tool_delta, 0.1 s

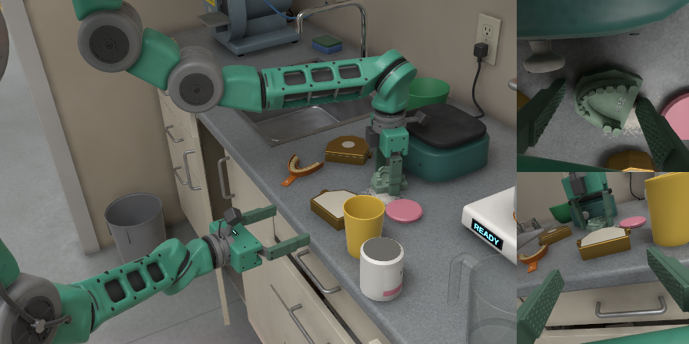R -7 679 870, 85 11 52, 52 0 -85, 104. L 218 696 1029, 0 100 0, 12 0 -99, 86. Base. Camera 709, -5 54 84, 100 9 0

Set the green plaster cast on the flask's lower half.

R500500500 L500500501500500500475 B500500500
